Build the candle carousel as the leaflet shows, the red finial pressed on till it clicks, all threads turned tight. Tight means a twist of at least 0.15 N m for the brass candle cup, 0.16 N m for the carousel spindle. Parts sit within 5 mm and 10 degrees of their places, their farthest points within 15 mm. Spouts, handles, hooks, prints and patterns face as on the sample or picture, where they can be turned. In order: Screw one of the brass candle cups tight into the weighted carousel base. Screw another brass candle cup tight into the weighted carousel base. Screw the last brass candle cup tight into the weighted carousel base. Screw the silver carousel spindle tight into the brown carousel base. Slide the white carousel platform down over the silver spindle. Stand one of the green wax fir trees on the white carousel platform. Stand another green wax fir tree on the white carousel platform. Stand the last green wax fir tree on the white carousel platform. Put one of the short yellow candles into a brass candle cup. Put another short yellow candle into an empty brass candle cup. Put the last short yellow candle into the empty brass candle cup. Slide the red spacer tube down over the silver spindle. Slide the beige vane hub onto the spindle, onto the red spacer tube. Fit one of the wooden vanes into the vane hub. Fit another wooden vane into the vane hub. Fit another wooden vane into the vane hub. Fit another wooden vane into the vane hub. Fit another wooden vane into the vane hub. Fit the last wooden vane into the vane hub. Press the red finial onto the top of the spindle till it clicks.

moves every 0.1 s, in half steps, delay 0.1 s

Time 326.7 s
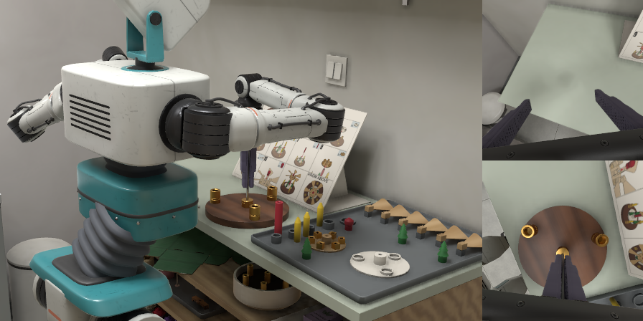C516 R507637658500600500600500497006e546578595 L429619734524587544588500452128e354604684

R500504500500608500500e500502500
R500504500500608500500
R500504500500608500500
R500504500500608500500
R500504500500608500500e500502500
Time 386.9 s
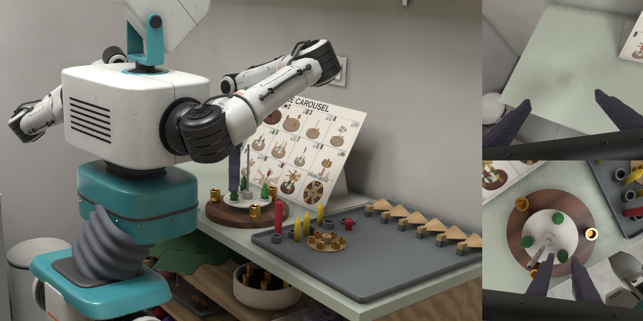C516 R498635650500600500494500400034e541546593 L429619734524587544588500452128e354604685

R505442444500500500497e515460449
R517474421e528470434
R541498421
R571504440
R592506464
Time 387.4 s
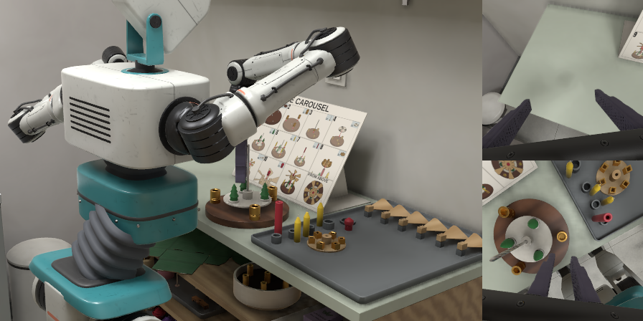C516 R507625631500600501493501400031e550539573 L429619734524587544588500452128e354604685

R599504486
R602504500
R603504508500500498497e516516465
R603502512e511514477
R603500518e509516487
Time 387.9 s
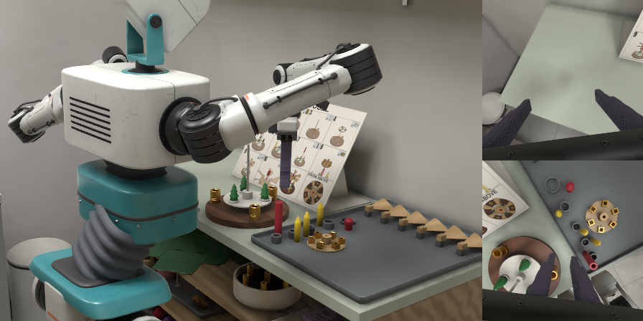C516 R535626631500600500494500400031e557545560 L429619734524587544588500452128e354604685

R593512518e508520498
R579530517e508526506
R553536513e507524510
R524536507e504518508
R504526502e502510504
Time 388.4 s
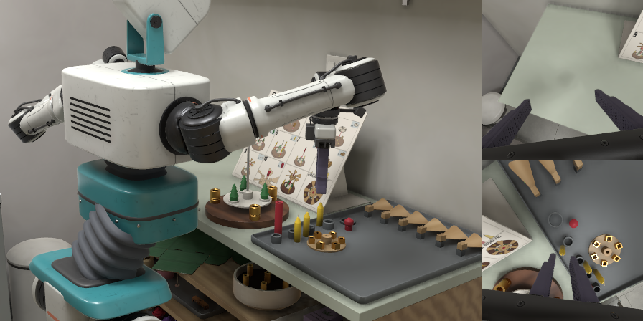C516 R553634635500600500494500400028e559552561 L429619734524587544588500452128e354604685

hold
R498502500
hold
hold
R500514500
R500528500
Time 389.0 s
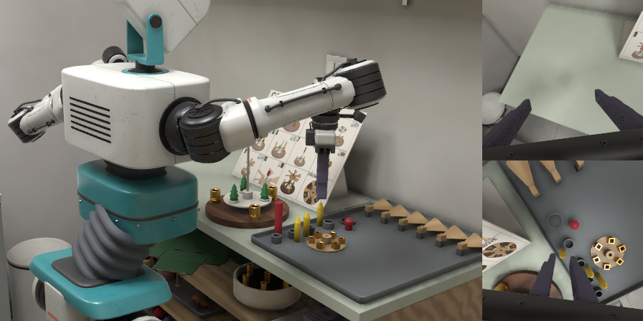C516 R553635635500600500494500400028e559552561 L429619734524587544588500452128e354604685

R500544500
R500550502
R500544500
R500528500
R500514500
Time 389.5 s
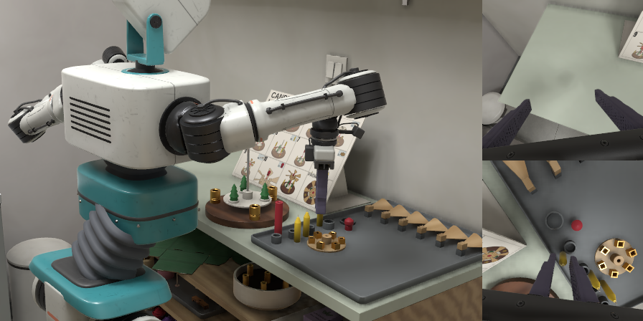C516 R553647635500600500494500400028e560558563 L429619734524587544588500452128e354604685

hold
hold
R500498500500500500494
hold
hold
R500500500
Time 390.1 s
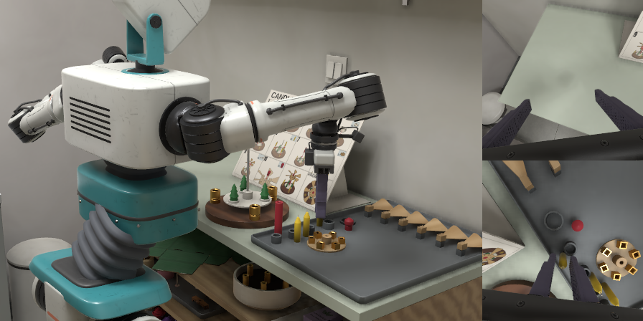C516 R553648635500600500494500400028e560558563 L429619734524587544588500452128e354604685

R500500500500500500494
hold
R500500500500500500494
hold
hold
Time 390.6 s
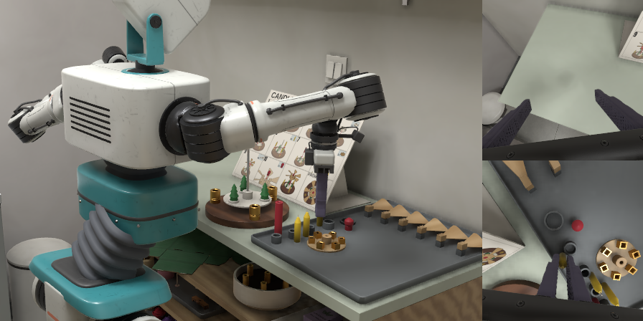C516 R553648635500600500494500400015e560558563 L429619734524587544588500452128e354604685

hold
R500486500500502500495
R500472500
R500460500e496476494
R498450500e494472494
R494438500e494470492
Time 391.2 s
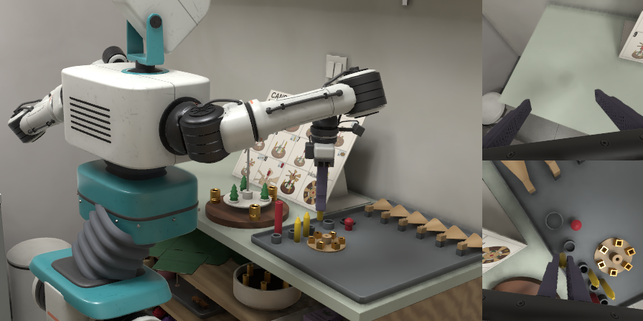C516 R553641635500600500493500400014e559554562 L429619734524587544588500452128e354604685

R484432497e492468492
R454438495e490466497
R424454495e488468503
R405472494e487472513
R398488496e485478523
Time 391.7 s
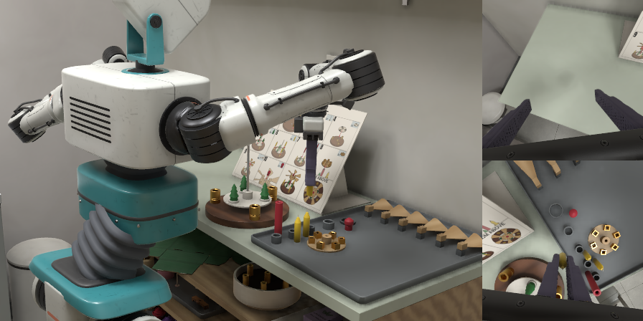C516 R543626634501600500493501400014e557547561 L429619734524587544588500452128e354604685

R396496500e482480533
R396494504e476478541
R394494510e471478552
R397494518500498502500e466480560
R402492530e458484569
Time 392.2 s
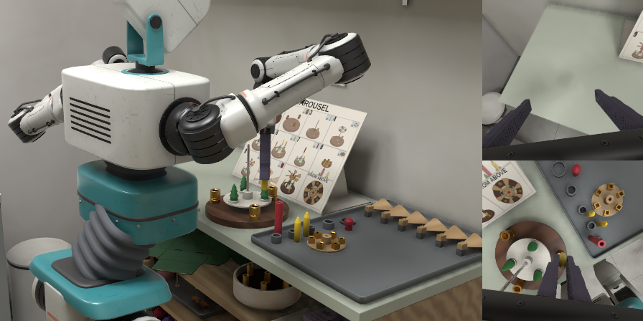C516 R514623634501600500493500400014e551540571 L429619734524587544588500452128e354604685

R406492542e452490573
R417492559e446496575
R430490574e440502576
R451494587e442512572
R469502592e448524565
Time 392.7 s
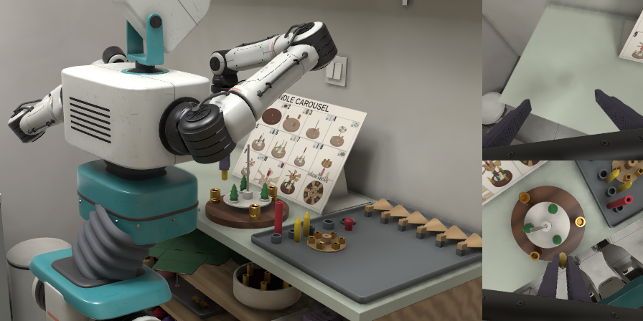C516 R490621648501600499493499400014e536537592 L428619734524587544588500452128e354604685

R484532575e461532552
R493558551
R500556526
R502540508
R502520502
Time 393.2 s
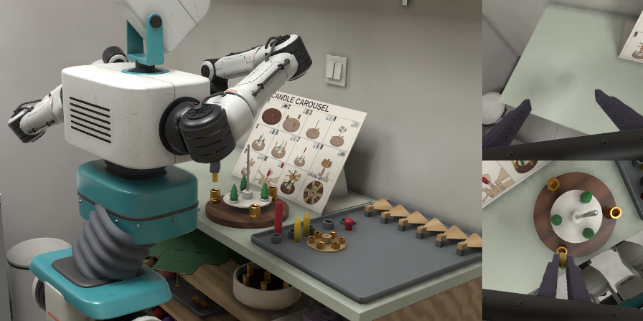C516 R485630665500600500493500400014e527546606 L429619734524587544588500452128e354604685

hold
hold
hold
R502506500500500500490
R500514500
R500516500498500498500
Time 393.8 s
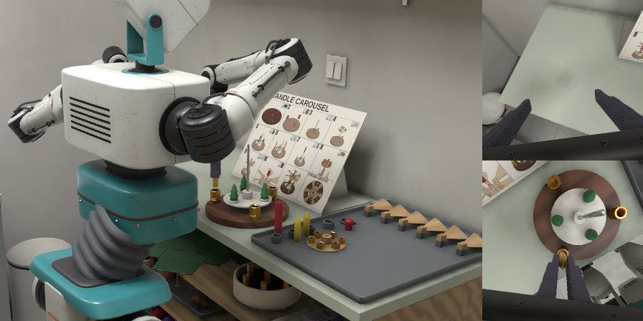C516 R485634665500600500493500400014e527548606 L429619734524587544588500452128e354604685

R500514500
R500516500500500500500
R500518500
R500520500
R500520500
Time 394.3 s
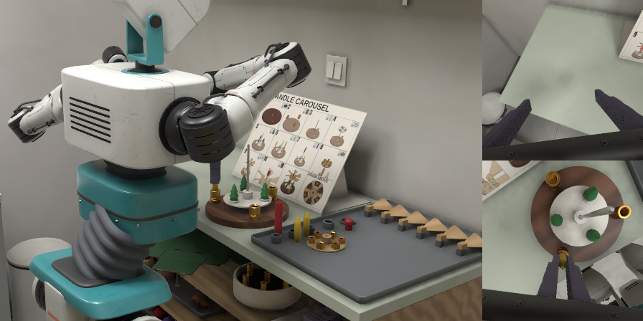C516 R485638665500600499493499400014e527550607 L429619734524587544588500452128e354604685

R500522500
R500520500
hold
hold
R500510500500500500511
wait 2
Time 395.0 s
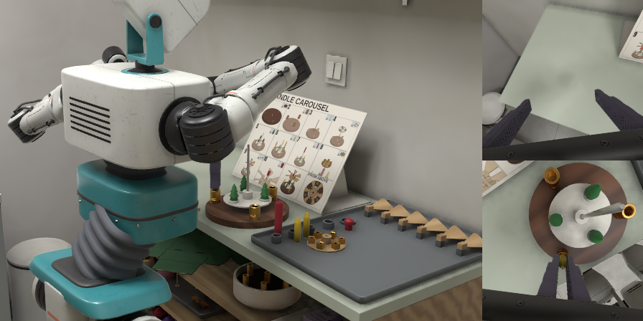C516 R485640665501600500493500400014e527551608 L428619734524586544588500452128e354604685

hold
hold
hold
R500492500
R502480500
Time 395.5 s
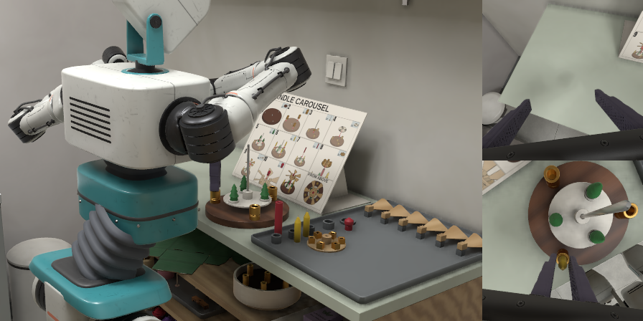C516 R485641665501600500493500400025e527552608 L429619734524587544588500452128e354604685

R502466500e498480494
R500456500e496472492
R504444494
R511432477
R523442455500500500503
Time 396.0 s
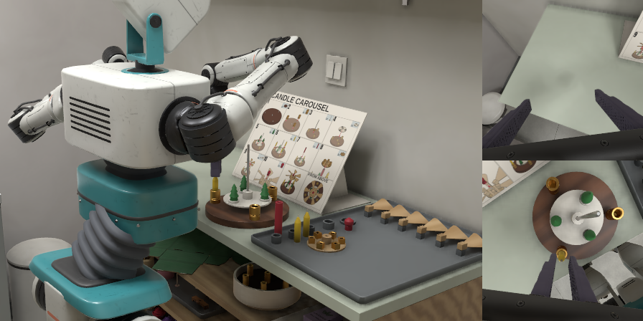C516 R486630664501600500493500400025e527546606 L428619734524587544588500452128e354604685

R538470432
R549494419e558480430
R557504418e556486427
R564506424e555494423
R570506430e553500421
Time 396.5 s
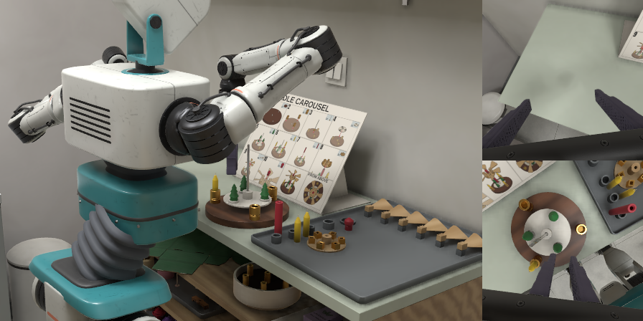C516 R498624644501600501493501400028e541539589 L429619734524587544588500452128e354605685

R574506433e549506419
R578506439e543510417
R583506445498500500500e537514418
R585504449e531516418
R587504453e526520424
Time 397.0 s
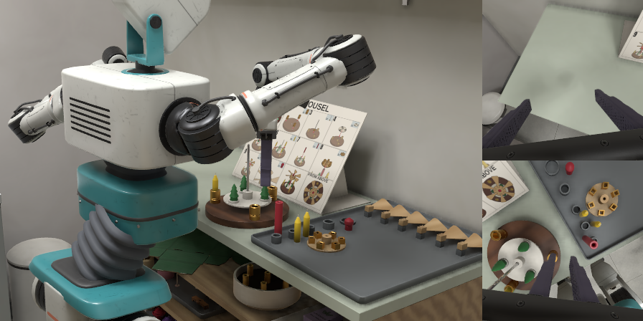C516 R522626626500600500493500400028e555542560 L429619734524587544588500452128e354605685

R590504459e520520429
R584516465e514522441
R569532474
R545540483
R520534495
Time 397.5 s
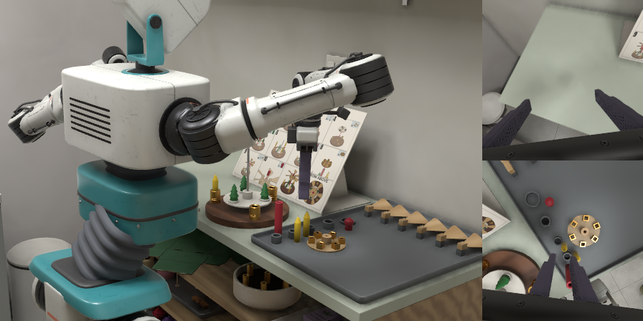C516 R541631618500600500493500400028e559548547 L429619734524587544588500452128e354605685

R504524500
hold
hold
R500500500
hold
R500508500
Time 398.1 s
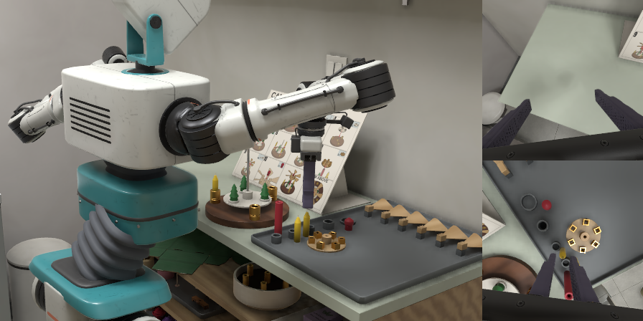C516 R543635617500600500493500400028e560550546 L429619734524587544588500452128e354604685

R498520500
R498536500
R500548500
R500548500
R500536500e502508508
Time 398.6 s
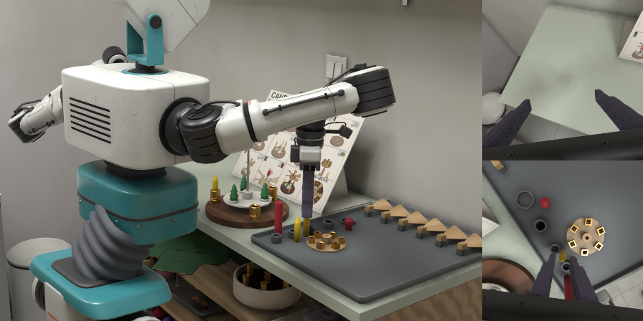C516 R542644617500600500493500400028e561555548 L429619734524587544588500452128e354604685

R500520500
hold
R500502500
R500500500502500502494
R500500500
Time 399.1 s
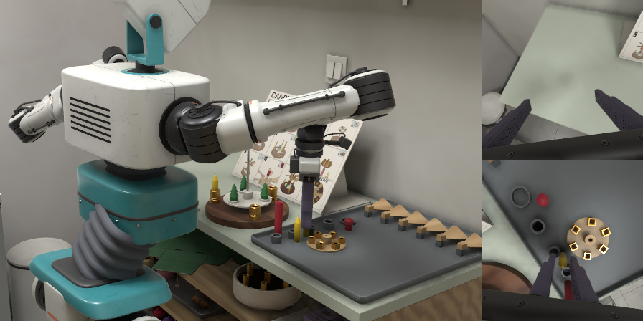C516 R542648617500600500493500400028e561555549 L429619734524587544588500452128e354604685

R500500500500500500500
hold
R500500500500500500494
hold
R500500500500500500494
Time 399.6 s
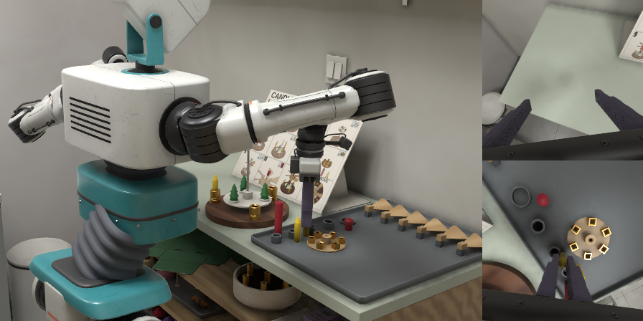C516 R542648617500600501493501400016e561555548 L429619734524587544588500452128e354604685

hold
hold
hold
R500488500500500500495
R500474500
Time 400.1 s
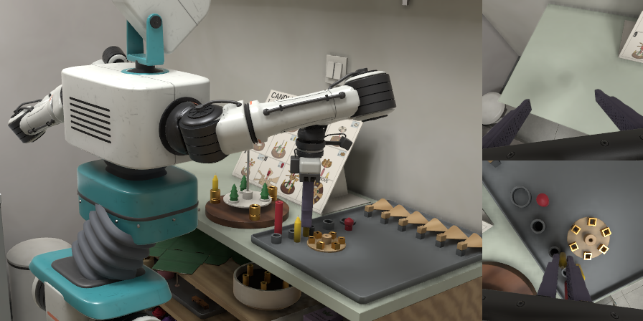C516 R542647617500600500493500400014e561555549 L429619734524587544588500452128e354604685

R500462500
R500454500
R500446504
R497440512
R488440535
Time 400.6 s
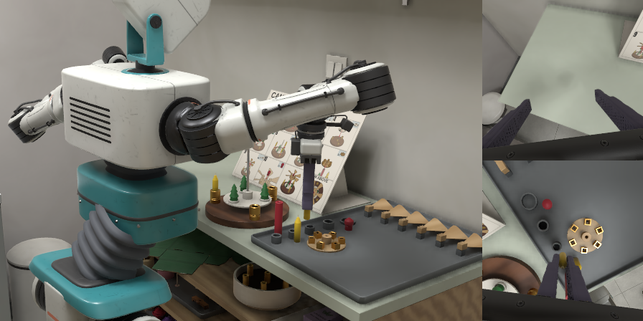C516 R542635618500600501493501400014e560551546 L429619734524587544588500452128e354604685

R480446559e484466559
R473468580
R469488588
R469498592
R470498594
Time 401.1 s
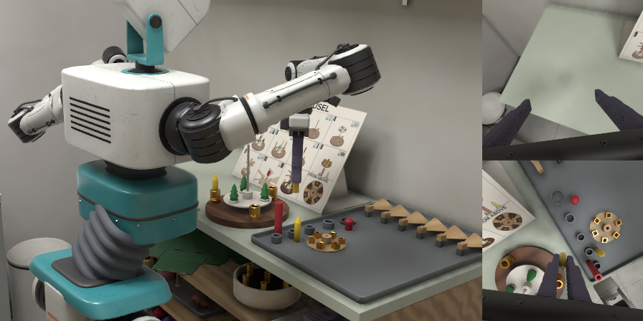C516 R536625637500600500493500400014e556545563 L429619734524587544588500452128e354604685

R467498592e463504590
R469498592e457504587
R471500592e455512583
R471504590e451518579
R475518578
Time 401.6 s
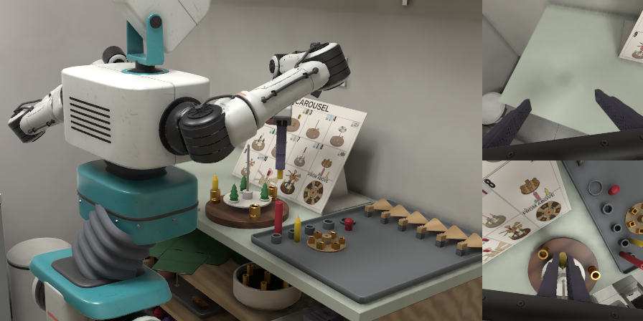C516 R527625663499600499493499400014e545547588 L429619734524587544588500452128e354604685

R482534559
R492538533
R499530510
R502516500
hold
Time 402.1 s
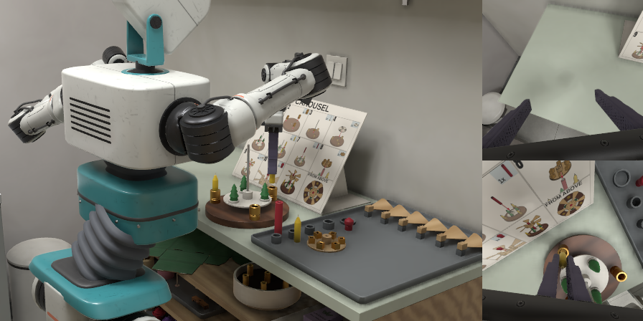C516 R523633674500600501493501400014e538554600 L429619734524587544588500452128e354604685

hold
hold
R500508500500500500490
R500514500
R500516500
R500514500
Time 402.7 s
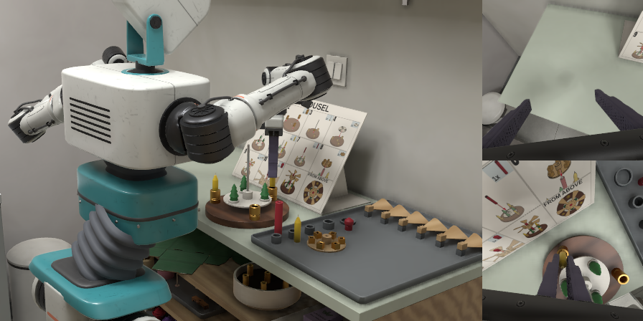C516 R524635673500600501493501400014e538556600 L429619734524587544588500452128e354604685

R500516500
R500518500
R500522500
R500522500
R500522500
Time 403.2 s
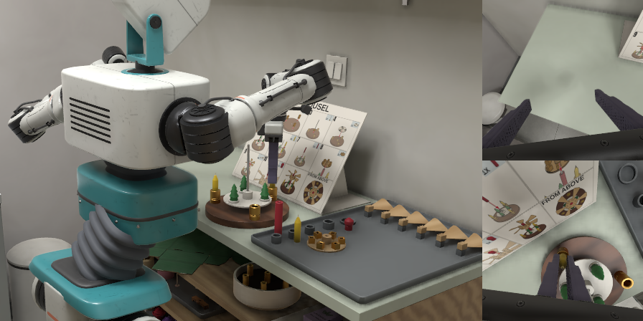C516 R524639673500600500493500400014e539558601 L428619734524587544588500452128e354604685

R500520500
hold
hold
R500514500
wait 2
R500510500
R500506500498500500510
hold
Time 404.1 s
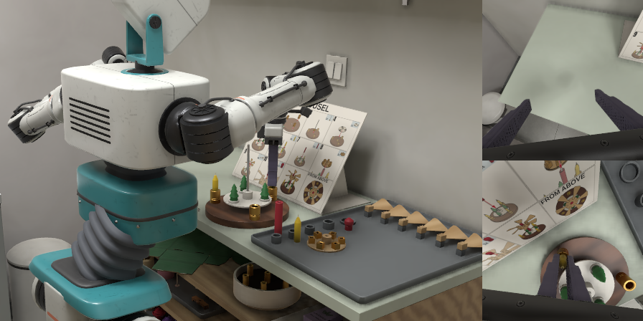C516 R524641673500600501493501400014e539559601 L428619734524587544588500452128e354605685

hold
hold
hold
R500502502
R500496502e496490500
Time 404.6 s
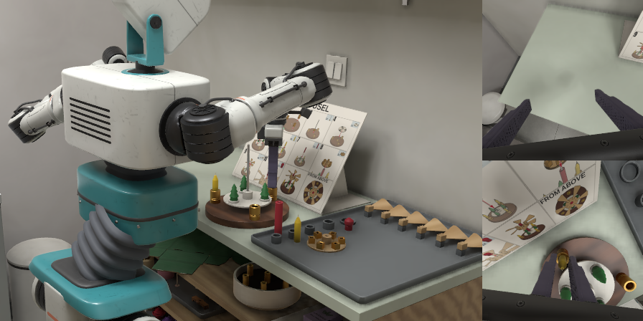C516 R524641673500600500493500400024e538559601 L429619734524587544588500452128e354605685

R500486500
R500474500
R500462500
R502452496
R505440480
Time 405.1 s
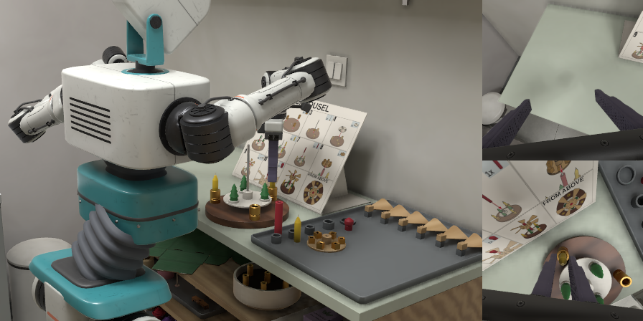C516 R524635673500600500493500400024e538554600 L429619734524587544588500452128e354604685

R508436459500500500505
R512456433e536458438
R517482413e545466423
R520498405e547478417
R520506405
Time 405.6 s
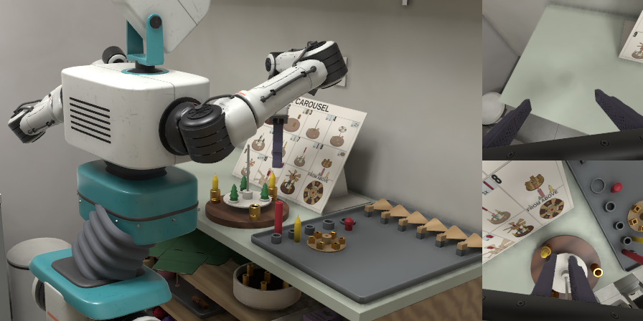C516 R526623659500600500493500400024e546546587 L429619734524587544588500452128e354604685

R518508403
R518508403
R520506403
R520508403e521498409
R520508403
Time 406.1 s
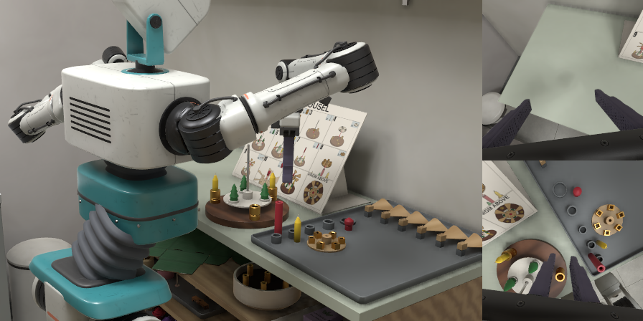C516 R532625633500600501493501400029e556544562 L429619734524587544588500452128e354604685

R518510407
R515524421
R512540441
R506540468
R501532490
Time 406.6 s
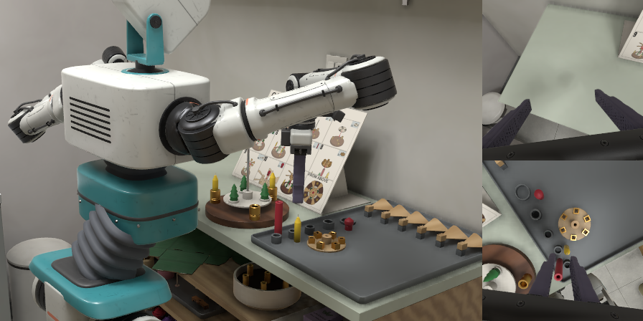C516 R536632609500600500493500400029e560550538 L429619734524587544588500452128e354604685

R500516500
hold
R500500500
hold
R500502500
R500514500
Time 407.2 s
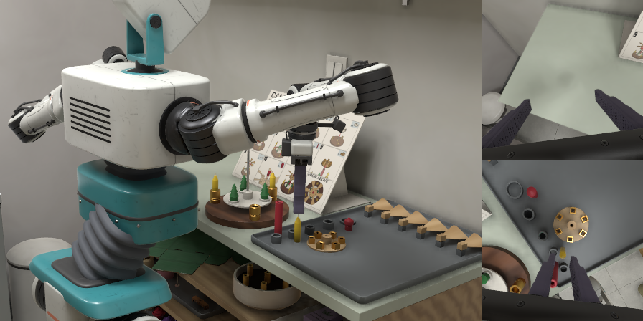C516 R536635608500600500493500400029e560551539 L429619734524587544588500452128e354604685

R500528500
R500544500e505510510
R500552500
R500542500
R500528500
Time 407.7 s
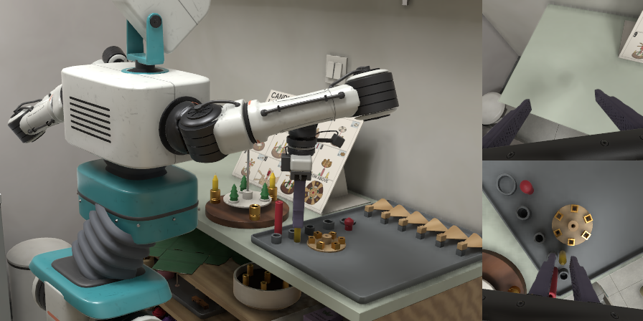C516 R536646608500600499493499400029e561554542 L429619734524587544588500452128e354604685

R500514500
hold
hold
R500498500502500500494
hold
hold
